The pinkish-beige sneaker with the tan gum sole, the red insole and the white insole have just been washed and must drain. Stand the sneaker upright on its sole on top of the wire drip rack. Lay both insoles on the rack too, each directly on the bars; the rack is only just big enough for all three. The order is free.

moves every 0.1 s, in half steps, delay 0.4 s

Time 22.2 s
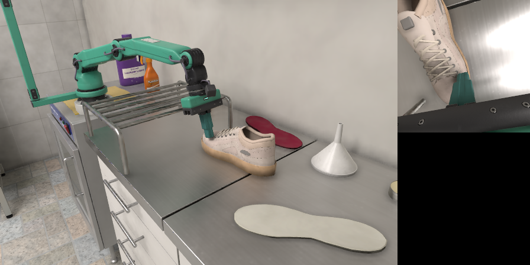C525 R503593440517597484420504440000

R517436502494498492540
R527440504490496490540
R542460504483494483540
R552484501478494476540
R555506491478494476540
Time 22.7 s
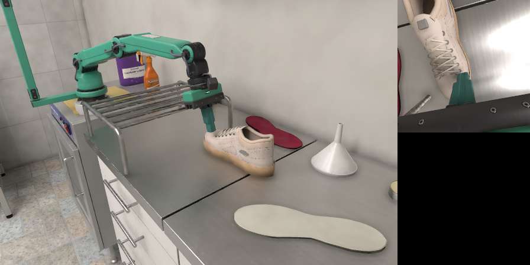C525 R504587441519597483420504440000

R550518482481496480530
R538522477486498486500
R526518481491500489500
hold
R506504495
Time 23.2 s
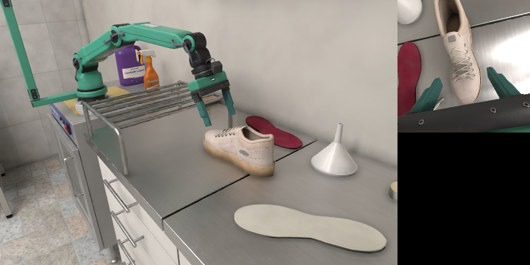C525 R513580441531591473423507436095

hold
hold
hold
R505512493499500498500
R508526488497500497500
